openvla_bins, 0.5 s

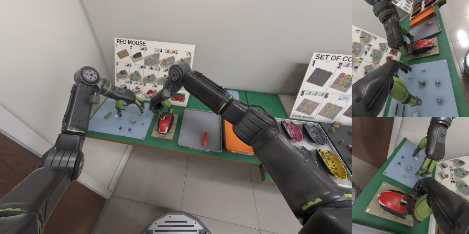R -61 -10 644, 14 75 64, -94 -10 33, 14, tips 17 27 107, 17 68 107, 6 44 74, -10 40 66, -22 39 60. L -209 -23 649, 0 67 74, -95 24 -21, 84, tips 15 3 125, 24 -96 126, 6 -96 125, -10 -40 66, -22 -39 60. Base. Head 0 48. Camera 522, 0 -67 -74

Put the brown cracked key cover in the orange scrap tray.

129 131 132 128 129 127 36 128 128 128 128 128 128 128 128 128 128 128 128 128 128 128 128 128 128 128 128 128 222 128 128 128 128 128 128 128 128 128 128 128 128 128 128 128 128 128 128 128 128
